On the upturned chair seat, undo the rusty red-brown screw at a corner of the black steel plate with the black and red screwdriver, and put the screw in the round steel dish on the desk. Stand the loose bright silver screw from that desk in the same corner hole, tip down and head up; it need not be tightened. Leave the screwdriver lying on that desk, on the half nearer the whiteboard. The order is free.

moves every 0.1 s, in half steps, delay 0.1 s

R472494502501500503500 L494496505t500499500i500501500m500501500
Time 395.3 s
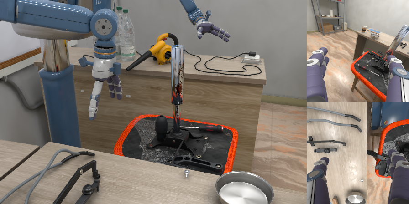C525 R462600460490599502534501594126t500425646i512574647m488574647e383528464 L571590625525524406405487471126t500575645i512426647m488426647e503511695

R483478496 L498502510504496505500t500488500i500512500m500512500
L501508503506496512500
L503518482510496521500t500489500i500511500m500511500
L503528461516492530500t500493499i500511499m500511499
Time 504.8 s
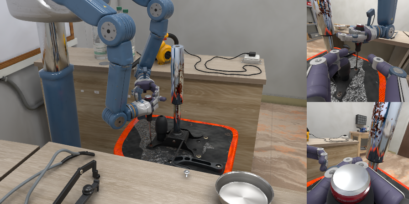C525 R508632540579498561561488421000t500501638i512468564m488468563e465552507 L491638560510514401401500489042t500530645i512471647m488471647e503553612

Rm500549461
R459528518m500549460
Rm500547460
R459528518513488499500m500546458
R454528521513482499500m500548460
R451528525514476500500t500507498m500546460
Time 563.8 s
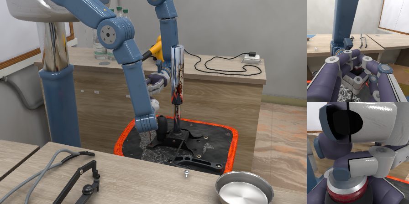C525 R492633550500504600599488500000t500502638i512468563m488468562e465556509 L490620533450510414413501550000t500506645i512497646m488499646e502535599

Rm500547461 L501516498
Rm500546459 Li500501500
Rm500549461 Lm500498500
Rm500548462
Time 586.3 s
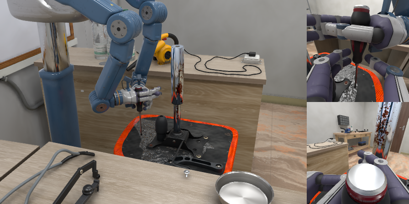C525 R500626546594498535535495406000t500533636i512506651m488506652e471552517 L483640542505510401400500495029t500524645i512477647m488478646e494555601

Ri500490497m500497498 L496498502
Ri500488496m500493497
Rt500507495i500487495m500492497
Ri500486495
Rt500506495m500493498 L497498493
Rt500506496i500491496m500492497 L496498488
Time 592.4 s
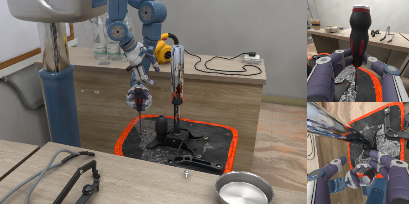C525 R498603530549583525452550428050t500466646i512533647m488533647e464473512 L483640540505510401400500495018t500517645i512481647m488483646e494554600

R482508502537576535500
R480508501535578534500
R481508499532578532500
R480506498529580532500 Lt500478490i500522491m500520492
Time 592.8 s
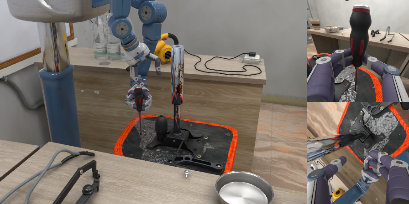C525 R496604529542588523416547472050t500466646i512533647m488533647e465472515 L483640540505510401400500495018t500517645i512481647m488483646e494554600

R480506498527580531500
R480506498527584531500
R481508496524584529500
R480506494521586529500
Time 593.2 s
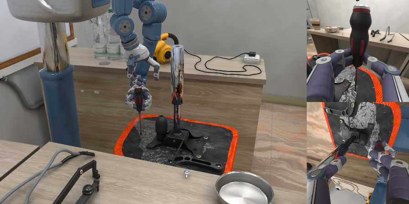C525 R493606528533593518411523539050t500466646i512533647m488533647e466470522 L483640540505510401400500495018t500517645i512482646m488483646e494554600

R478506492518586527500
R478506492516586523500
R478506492514588522500
R478504492512588521500
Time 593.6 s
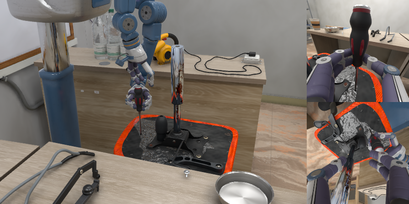C525 R490607526525596512449502586050t500466646i512533647m488533647e467469527 L483640540505510401400500495018t500517645i512482646m488483646e494554600

R478504490511586520500
R476504488507588517500
R475506487506592516500
R474506489504584512500
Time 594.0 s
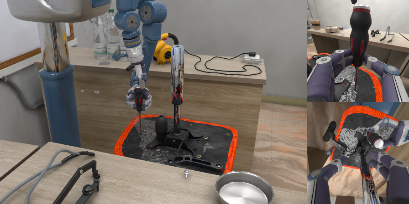C525 R487607523517598505510493599050t500466646i512533647m488533647e467468532 L483640540505510401400500495018t500517645i512482646m488483646e494554600

R476506488502572511500
R477506491502556508500
R481506492501540503500
R481508496500522500500
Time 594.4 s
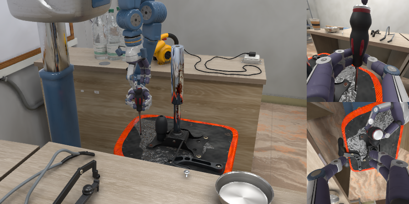C525 R486607521511599499554495584050t500466646i512533647m488533647e468468535 L483640540505510401400500495018t500517645i512482646m488483646e494554600

hold
hold
hold
hold
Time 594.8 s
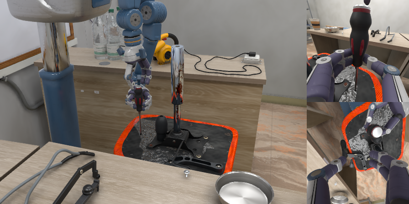C525 R485607521510599498559495580050t500466646i512533647m488533647e468468536 L483640540505510401400500495018t500517645i512482646m488483646e494554600

hold
R487508498
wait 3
L499498497501500498500
L505500493
L509502487501504496500
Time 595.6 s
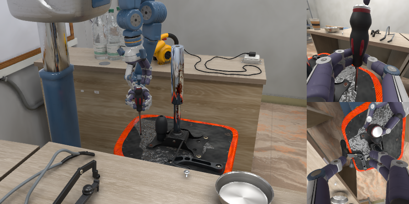C525 R485607521511599498559495580050t500466646i512533647m488533647e468469536 L484640540505511401400501495018t500517645i512482646m488483646e494554600

L515504481499506494500
L522506476500506493500
L524506473503506492500
L523506474503504492500
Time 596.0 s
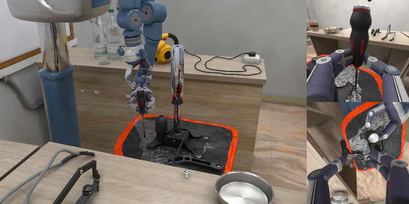C525 R486607521510599498559495580050t500466646i512533647m488533647e468469536 L488641535502511401400505498018t500517645i512482646m488483646e494555601

L516506480500504493500
L510508485
L506506492501502498500
L501504498
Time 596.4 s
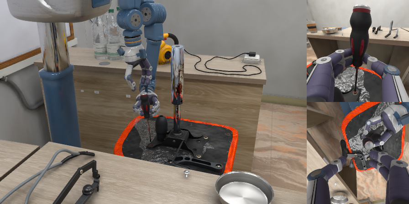C525 R485607521511599498559495580050t500466646i512533647m488533647e468469536 L492644531500511401400509501018t500517645i512482646m488483646e493557601

L497502501
hold
hold
hold
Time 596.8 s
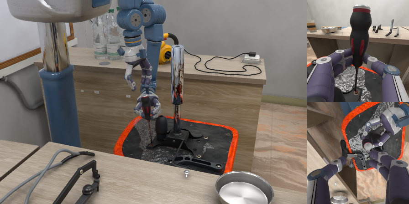C525 R486607521511599498559495580050t500466646i512533647m488533647e468469536 L492645531500512401400509501018t500517645i512482646m488483646e493557602

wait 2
L493498500
L490498498
L491498499
L494498501
L496500502
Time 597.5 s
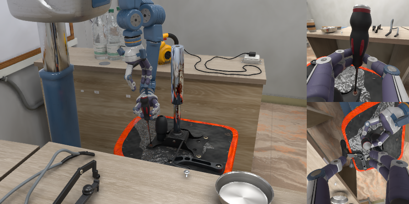C525 R485607521511599498559495580050t500466646i512533647m488533647e468469536 L491645530500512401400509501018t500517645i512482646m488483646e492558602

L496502502
hold
L497500501
L497500501
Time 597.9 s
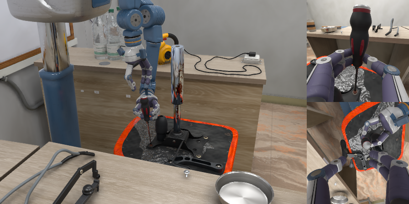C525 R486607521510599498559495580050t500466646i512533647m488533647e468469536 L491646530500512401400509501018t500517645i512482646m488483646e492559602

L496502502
L496502502
L496496502
hold
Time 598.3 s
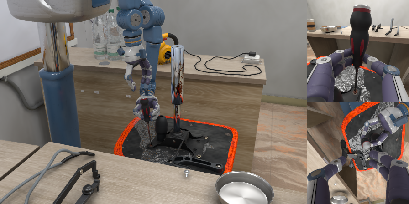C525 R485607521511599498559495580050t500466646i512533647m488533647e468469536 L491646530500511401400509501018t500517645i512482646m488483646e491559603

hold
hold
hold
hold
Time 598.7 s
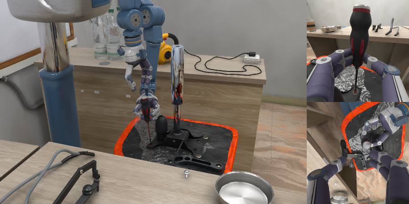C525 R486607521510599498559495580050t500466646i512533647m488533647e468469536 L491646530500512401400509501018t500517645i512482646m488483646e492559602

hold
R488512504501496498500
R489518509501492498500
R492526519502486501500
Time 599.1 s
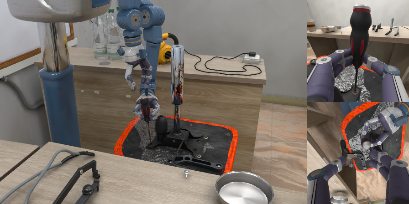C525 R486608522511599499558495581050t500466646i512533647m488533647e469470537 L491646530500512401400509501018t500517645i512482646m488483646e492559602

R495532525502482501500
R498540528503482499500
R498546528503488499500t500501500i500499500m500499500
R497550522504496501500
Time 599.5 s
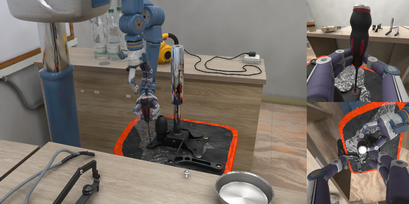C525 R487613526511599500550495587050t500466646i512533647m488533647e472474542 L491646531500512401400509501018t500517645i512482646m488483646e492559602

R495550514504506501500
R494550505506516499500
R493550503504522498500
R493550503503524499500 Lt500478490i500522490m500519492
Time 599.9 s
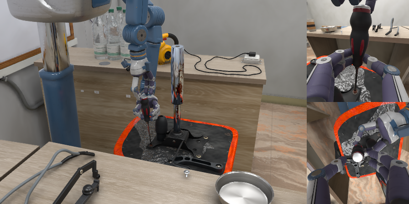C525 R489624529510599502554492584048t500467646i512532647m488532647e478486540 L491646530500512401400509501018t500517645i512482646m488483646e492559602

R495550504503524499500
R495546504503522499500
R493538503503520499500
R493528503503514499500
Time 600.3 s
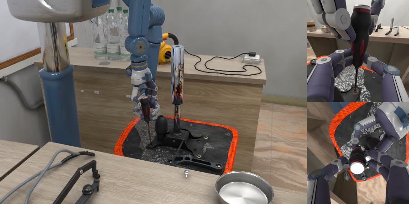C525 R490633529511599502567491574048t500467646i512532647m488532647e480494537 L491646530500512401400509501018t500517645i512482646m488483646e492559602

R493518503503508499500
R493510503
hold
hold
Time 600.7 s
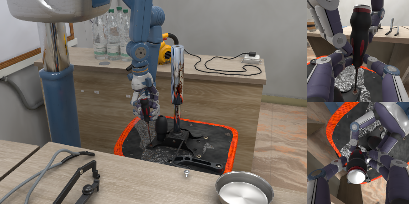C525 R491636529511599502571491570048t500467646i512532647m488532647e481496536 L491646530500512401400509501018t500517645i512482646m488483646e492559602

hold
R486502503t500503500i500498500m500498500
R485502504502500501500t500511498i500491499m500492499
Rt500504499i500497499m500497499
R489504502t500512497i500490498m500490498
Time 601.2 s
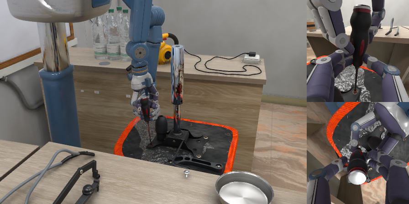C525 R490636529510599503571491570038t500473645i512528646m488528646e481496536 L491646530500512401400509501018t500517645i512482646m488483646e492559602

Rt500497501i500501501m500501501
Ri500502501
Rt500497502i500497501m500497501
Rt500499501
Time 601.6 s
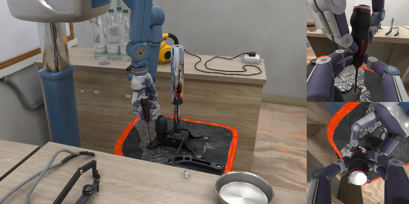C525 R490636529510599503571491570036t500473645i512526647m488527646e481497536 L491646531500512401400509501018t500517645i512482646m488483646e492559602

hold
Ri500495500m500495500
Ri500495500m500495500
Ri500498500m500495500
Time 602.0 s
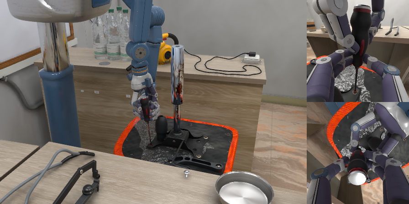C525 R490636529510599503571491570031t500472646i512520647m488520647e481496536 L491646530500512401400509501018t500517645i512482646m488483646e492559602

Rt500504499i500498499m500498499
Rt500513496i500492497m500493497
Rt500521493i500486495m500487495
Rt500521492i500483494m500484494
Rt500521492i500482493m500483493
Rt500516494i500485495m500485495
